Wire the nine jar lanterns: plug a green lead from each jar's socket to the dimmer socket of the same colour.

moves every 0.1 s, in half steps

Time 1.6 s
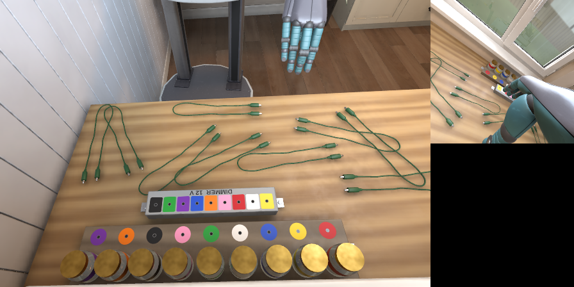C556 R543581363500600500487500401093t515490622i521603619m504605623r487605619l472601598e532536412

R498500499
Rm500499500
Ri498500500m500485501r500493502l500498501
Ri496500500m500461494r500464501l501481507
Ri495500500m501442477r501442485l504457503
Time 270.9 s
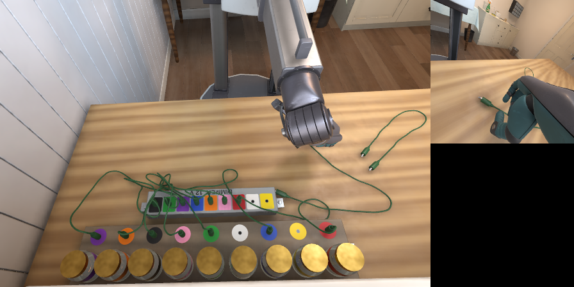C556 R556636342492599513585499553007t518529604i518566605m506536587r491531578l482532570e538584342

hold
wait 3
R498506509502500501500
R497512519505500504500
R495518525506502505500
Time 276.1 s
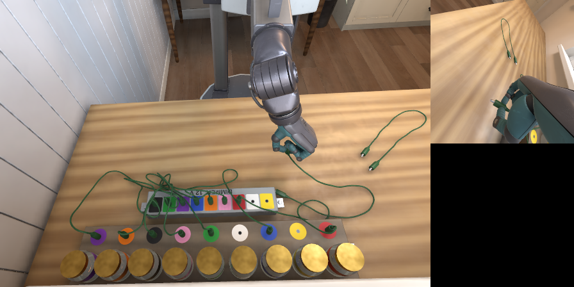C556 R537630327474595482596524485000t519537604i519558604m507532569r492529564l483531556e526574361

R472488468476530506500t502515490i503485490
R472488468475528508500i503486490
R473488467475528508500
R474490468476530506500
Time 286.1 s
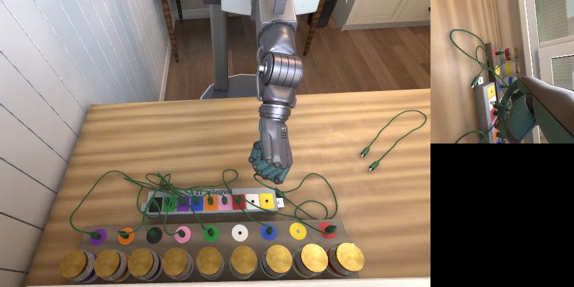C556 R518625313449582475544500410000t516537605i520556604m507532570r492529563l483531556e531579372

R516524547517502467500t504518488i502484488
R516526547517502467500t504520486i504482486
R516528547517500467500t504521484i504481484
R516528547517500467500
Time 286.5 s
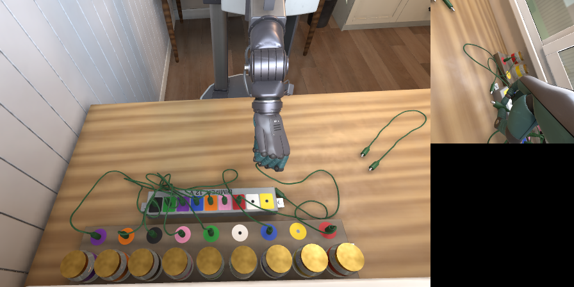C556 R523631323470594486543500410000t516537605i520556604m507532570r492529563l482531556e526579378

R514530546516500469500
R514532543516500469500
R512536539516500469500
R511538533514500470500
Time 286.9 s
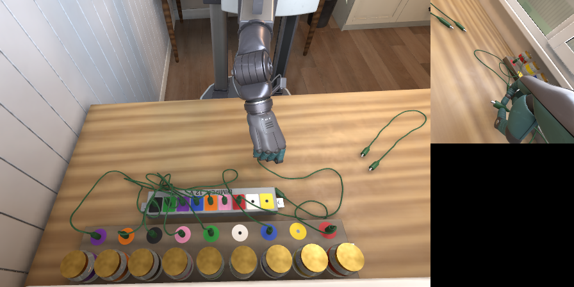C556 R527638332491600496543500410000t516537605i520556604m507532570r492529563l482531556e520583382

R508540525512500476500t503519486i504482485m500500499l501500500
R504540517508500484500t502517488i503484487
R502526507t502513492i503487491l501500499
R500510503t501510494i502489493
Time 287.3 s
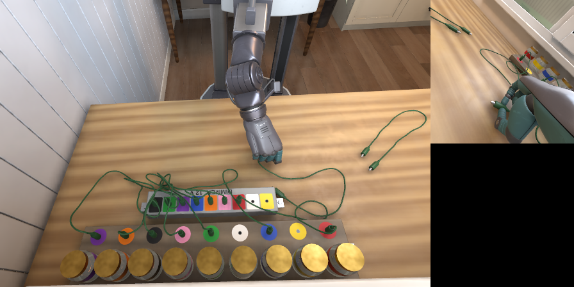C556 R529645336501600501543500410000t516537605i519556604m507532569r492529563l483531556e517589383

Rl501500501
hold
hold
Rt501505497i501494497
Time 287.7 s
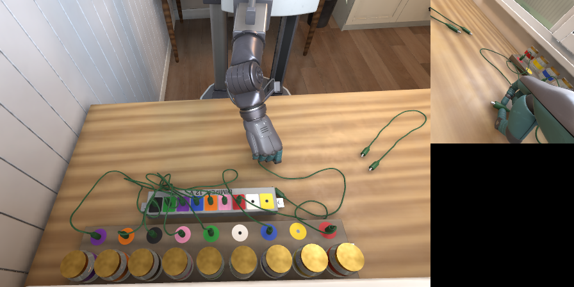C556 R529645336501600501543500410000t515536605i519557604m507532569r492529563l483530556e517590383

Rt501500500i499500500l500500499
Rt500499500i500501500
hold
Rt500499499i500500499
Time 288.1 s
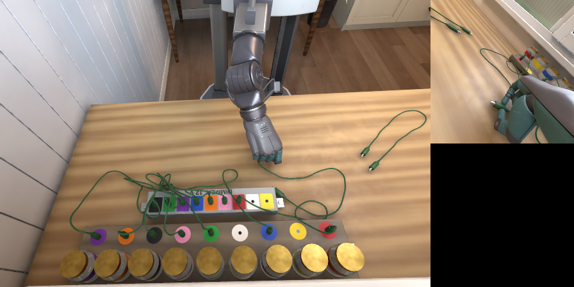C556 R529645336501600501543500410000t515535606i519559605m507532569r492529562l482530555e517589383

Rt500499499i500501500
Rt500495499i499505500m500500501r500500501l500500501
Rt501491500i499509501m500500503r500499505l501499505
Rt502494501i499507501m500501511r499501509l500500507
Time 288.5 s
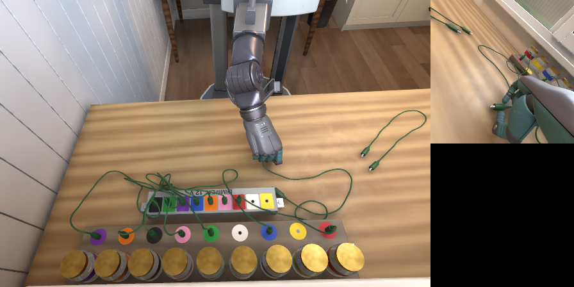C556 R529645336501600501543500410005t516528605i518565605m507532571r492528565l482530557e517589383

Rt501499499m499502512l500501511
Rt501502499m499502511l500501508
Ri500499500m499503508r500501503
Rr500501503
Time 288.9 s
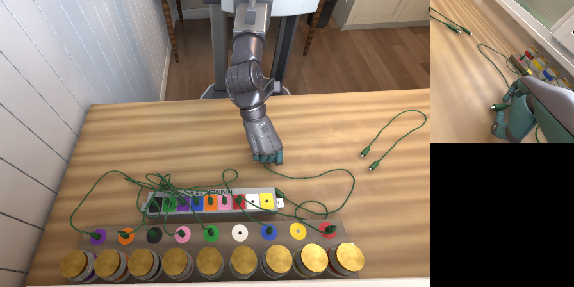C556 R529645336501600501543500410007t517529604i518567605m506535584r492530573l482530566e517589383

Rr500501503l500501502
Rm500501502r500501503l500501502
Rr500501503l500501502
R493486499l500501502
R483462499l500501503
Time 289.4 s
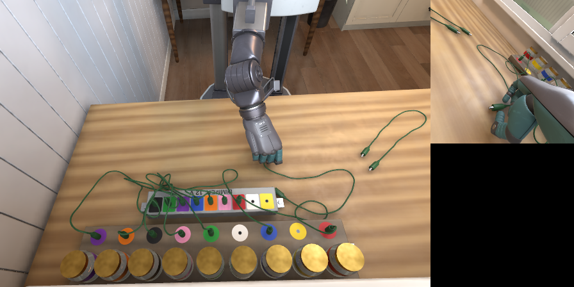C556 R528643336501600500543500410007t517529604i518566605m506536587r492531578l482532569e517589383

R472450500
R462458499
R467474499
R481488497
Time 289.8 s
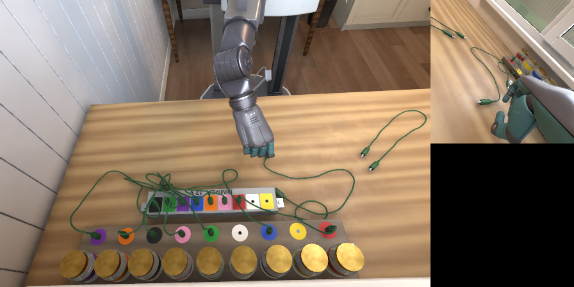C556 R521635336501600500543500410007t517529604i518566605m506536587r492532578l482532570e512582383

hold
R498500499
R498500499
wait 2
R501492496501492498500
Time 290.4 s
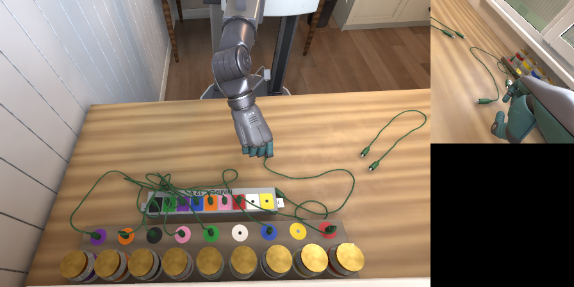C556 R521635336501600501544500410007t517529604i518566605m506536587r492532578l482532570e511581383

R501484493504482495500
R502484488505472494500
R502492486505466494500
R502498486505464494500
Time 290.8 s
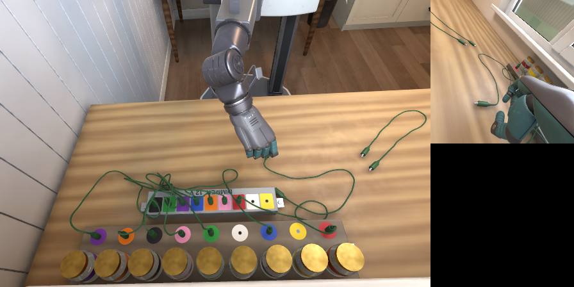C556 R522632333504600504562501421007t517529604i518566605m506536587r492532578l482532570e507579376

R502500486505464494500
R502504486507464495500
R502508486507466495500
R502510488505466494500
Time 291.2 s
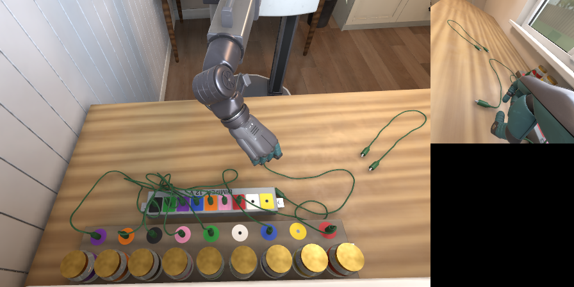C556 R523633331506599510580501440007t517529604i518566605m506536587r492532578l482532570e502580365

R501512493505466494500
R501514496505474494500
R500512497504482495500
R500508497501490498500
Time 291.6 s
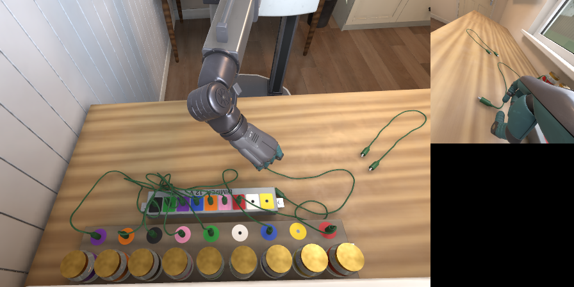C556 R523636330507599514589500455007t517529604i518566605m506536587r492532578l482532570e500583357

R498504499
hold
hold
hold
R506504505507500498500
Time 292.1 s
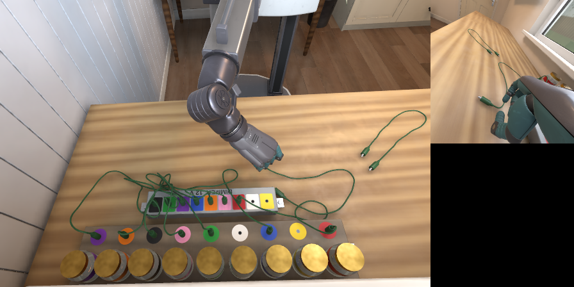C556 R523636330507599514589500455007t517529604i518566605m506536587r492532578l482532570e500584356

R514510512511500496500
R517516514512500495500
R517520514514500493500
R514520512511500493500
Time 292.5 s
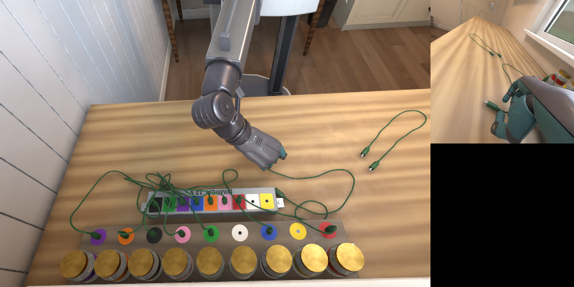C556 R527639334511597523589500455007t517529604i518566605m506536587r492532578l482532570e501587355

hold
R502502501
hold
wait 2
R505508504499500502500
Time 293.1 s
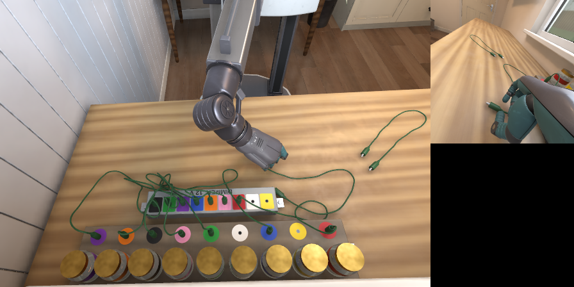C556 R527640334512596524589500455007t517529604i518566605m506536587r492532578l482532570e501589355

R509518508495498503500
R508522506495498503500
R503522503496500502500
R500520500497500500500
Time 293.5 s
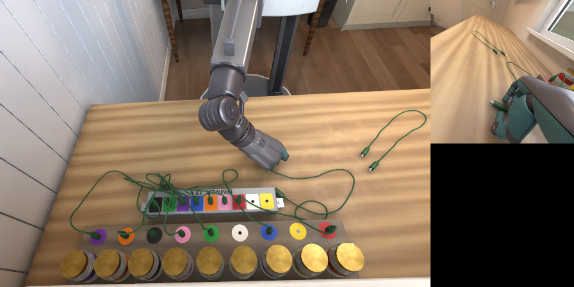C556 R529645335510597521590500456007t517529604i518566605m506536587r492532578l482532570e504592357

R500514500
R500508500
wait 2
Rt500504500i500497500
Rt500505500i500495500
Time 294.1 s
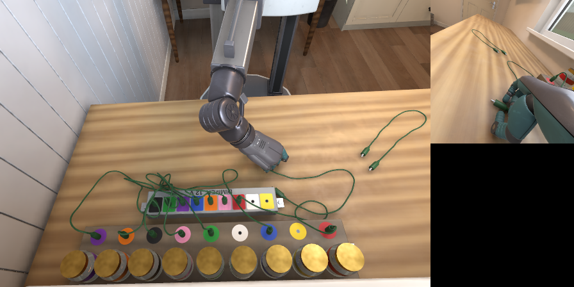C556 R529646335510597520590500456006t517530604i518565605m506536587r492532578l482532570e504593358

hold
Ri501495499
Rt500502500i501495499
Ri501495499
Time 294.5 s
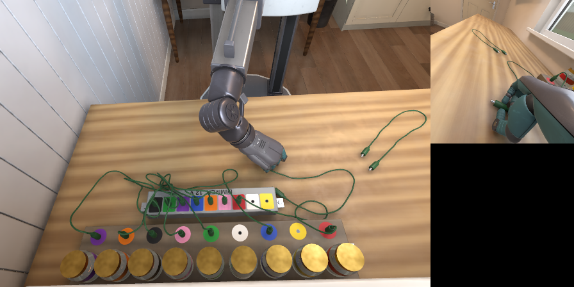C556 R529646335510597520590500456000t517534604i519560604m506536587r492532578l482532570e504593358

Rt500500499i500497498
Rt501506496i501493495m500499497r500499496l501500498
Rt502512493i503488491m500498496l502499496
Rt502514492i503487491m500498496r500499496
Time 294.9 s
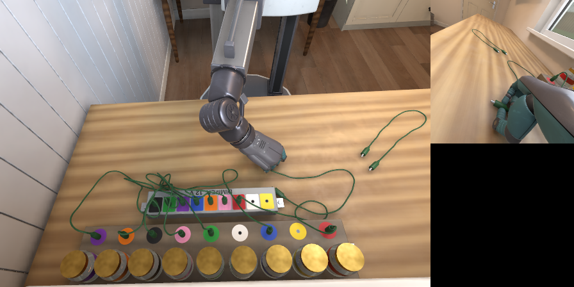C556 R529646335510597520590500456000t518535603i519558603m506535585r492531576l482532568e504594358

Rt500511495i502489494m500498496r500499496l502499496
Rt499506497i501494497m500498496r500499496l501499496
R498500499t500506497m501499496r500499496
Rt500508495i499492495m501499496r500499496l501499496
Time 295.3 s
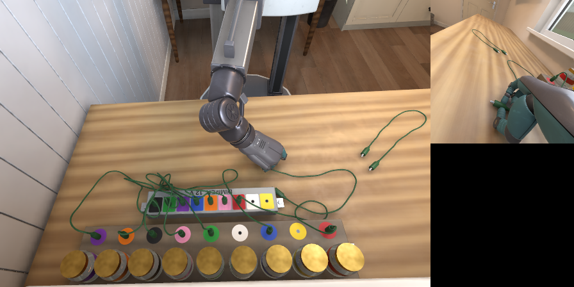C556 R529646335510597520590500456000t518536604i520558603m506533580r492530572l483530563e504593358

Rt501509494i501490494m501499496r500499496l501500496
Rt501510493i502488493m500499496r500499496
Rt501512492i503487492m500499496r500499496
Rt501513491i503486491m500499496r500499496l500501498
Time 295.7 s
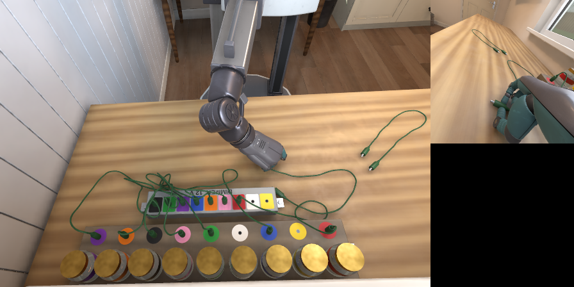C556 R529646335510597520590500456000t518537604i521558603m507532575r492529568l484530559e504593358

Rt501512492i501487492m500500497r500500496
Rt502514491i503486491m500500497l500501498
Rm500501498r500500497
R497488495499502502500t502514490m500501498r500500497
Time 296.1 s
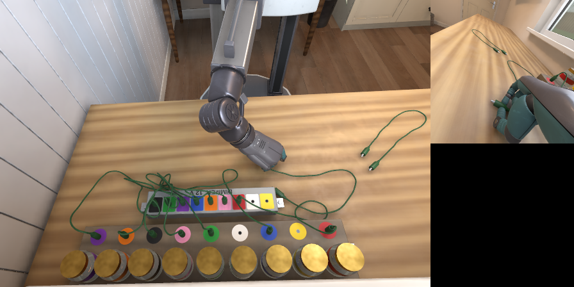C556 R529646335510597520590500456000t518537604i519557603m507532571r492529565l483531557e504593358

R493462484495504506500
R491450477488508511500t501513491i503488492
R489456473482514519500t500508495i501492496m500500499
R489468470476518522500t500506496i501494497
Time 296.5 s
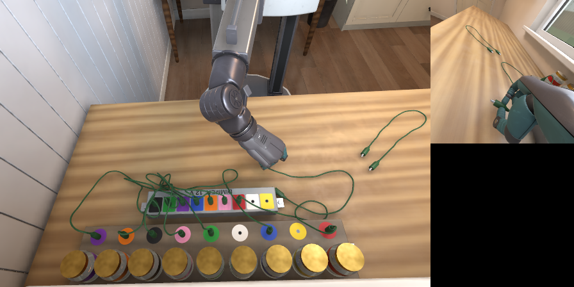C556 R527638331503599512587504450000t518537604i519558603m507532570r492528563l483531556e506584359

R487472468475518524500t500507495i501493496
R486474467475518524500t501508494i502491495
R487476466474520525500t501510493i502489494
R488480464474520525500t501511492i503488492
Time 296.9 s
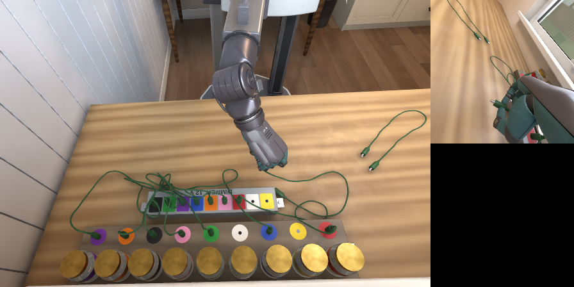C556 R524632324486599496578508438000t518537604i519558604m507532569r492528563l483531556e512578364

R487480463475520526500t501513491i503486491
R485482464475518526500t501514490i503485490
R485482464474518525500
R485484464474518525500i503486491
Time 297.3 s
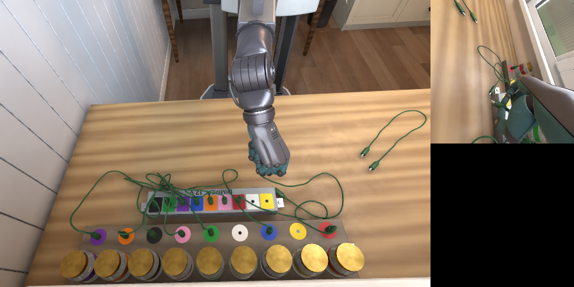C556 R520628316467593482567510426000t518537604i520557604m507532569r492528563l483531556e519576367

R487484463474518525500
R485486462474520525500
R485486462474520525500
R487486463475518526500
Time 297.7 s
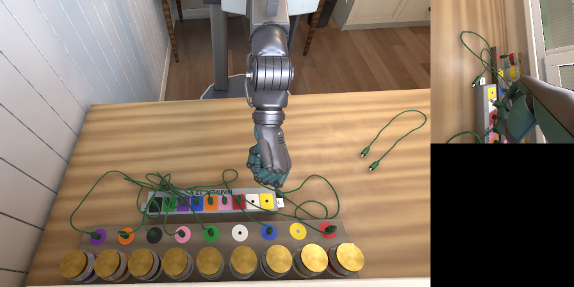C556 R516624307448581472554506416000t518537604i519557604m507532569r492528563l483531556e527578367

R487488463477518525500
R487494466479516522500
R489502470484512516500t502515490i504484489
R492504478489506509500
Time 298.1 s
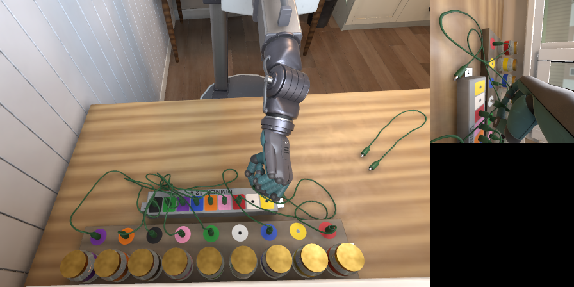C556 R514622300434568468544501410000t518537604i519557604m507532569r492528563l483531556e533582365

R495502488t501514491i503486490
Rt500509494i502490494
R498502499499500502500t500507496i501492496
Ri501492495
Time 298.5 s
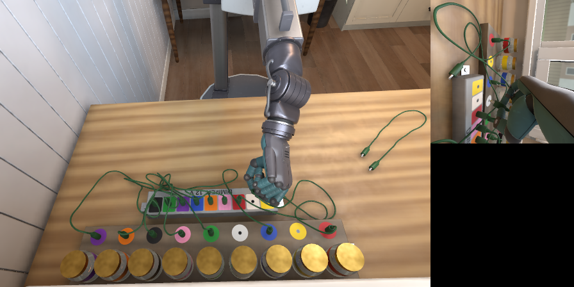C556 R513622299432566467544500410000t518536604i519557604m507532569r492528563l483531556e534583364

hold
Ri502491495
R496506499498502506500t501509494i502490494
R494518498492502516500t501510494
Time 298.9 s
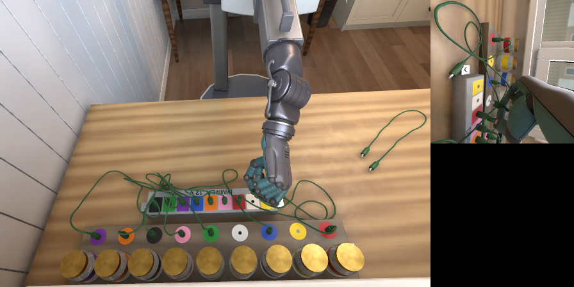C556 R513623299431564467543500410000t517536605i519557604m507532569r492528563l483531556e534584364

R495528496488500524500i502489493
R497528495488500527500
R497524497491500521500
R498522499493500515500
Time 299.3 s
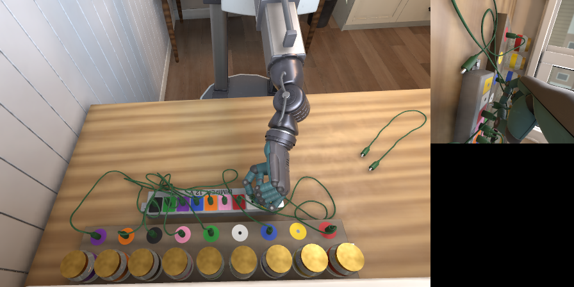C556 R512628298421549463543500410000t516536605i524556603m507532569r492528563l483531556e538594365

R498516499
R498512499
R500508500
R503508503
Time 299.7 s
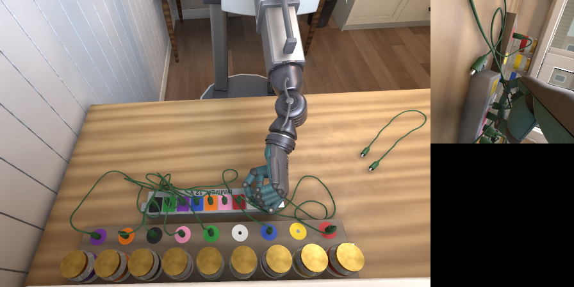C556 R512630298420546462543500410000t516536605i524556603m507532569r492528563l483531556e539598365

R506506505
R508506506t504511493i498490494
R505506504t504513491i498488492
R500506500t505515489i500486490
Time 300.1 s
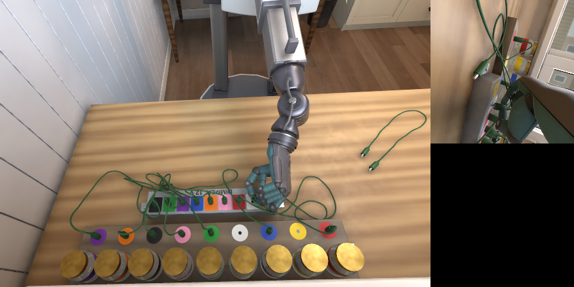C556 R513631299420546462543500410000t514537605i519557604m507532569r492528563l483531556e540599366

R497508497t506517488i504483488
Rt506519487i504482486
Rt507520485i505480484
hold
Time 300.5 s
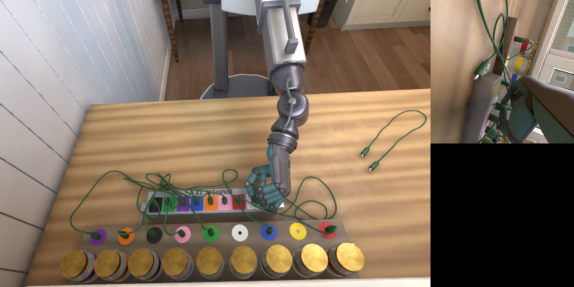C556 R513631299420546462543500410000t513537604i519557604m507532569r492528563l483531556e540599366

hold
hold
hold
R498506499
R498508496
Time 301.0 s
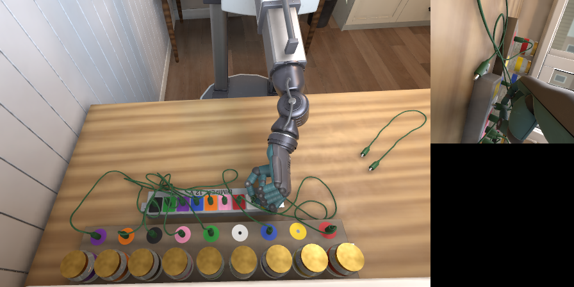C556 R513631299420546462543500410000t513537604i519557604m507532569r492528563l483531556e540599366

R497508497
R496508499
R496508502
R497508503
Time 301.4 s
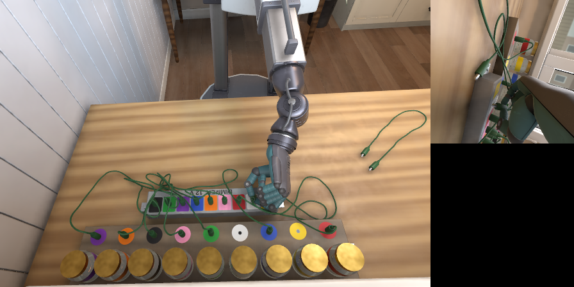C556 R513632299420546462543500410000t512538604i519557604m507532569r492528563l483531556e540599366

R499508502
R500508500
hold
R497506497
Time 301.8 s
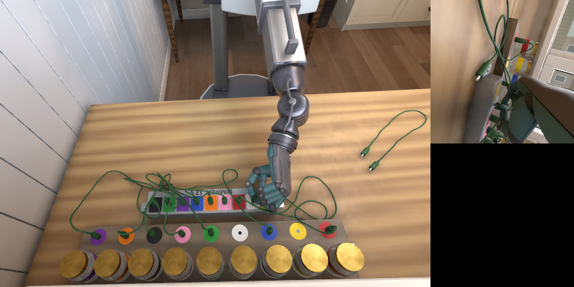C556 R514632299420546462543500410000t512538604i519557604m507532569r492528563l483531556e540599366

hold
hold
hold
hold
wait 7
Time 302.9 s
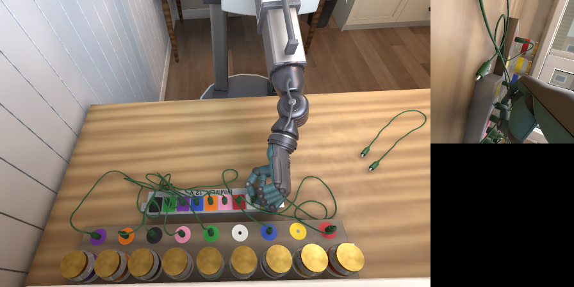C556 R513632299420546462543500410000t512538604i519557604m507532569r492528563l483531556e540599366

hold
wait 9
R500510500
R502514501t509526479i506476477m500500501l501500501
R497518500t510527478i507475475
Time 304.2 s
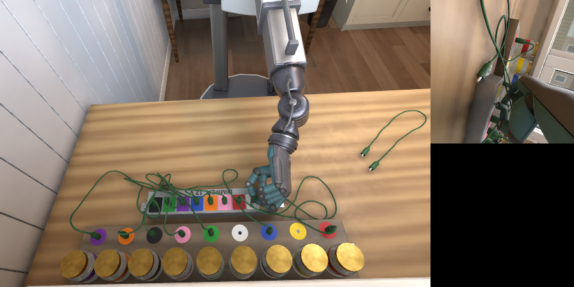C556 R514633299420546462543500410000t511538604i519557604m507532569r492528563l483531556e540600366

R493518496t510527477
R493518496
R496516499
hold
